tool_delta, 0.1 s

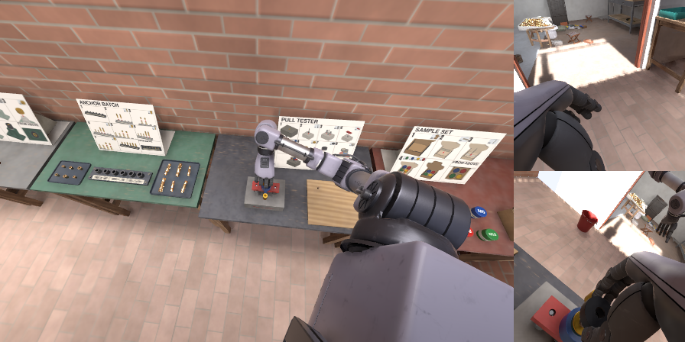R 48 742 340, -1 100 1, -2 1 -100, 36, tips 15 23 124, 23 73 126, 5 74 126, -13 67 122, -32 67 110. L -229 767 -307, -49 86 15, 18 -7 98, 96, tips 15 12 123, 26 -105 124, 5 -106 125, -16 -106 122, -40 -102 103. Base. Head -59 63. Camera 1748, 0 89 45, 100 0 0

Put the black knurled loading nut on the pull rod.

R499501504499501500485t506539484i498475493m500485495r500500500l500500500 L500500500 B500500500 E500500
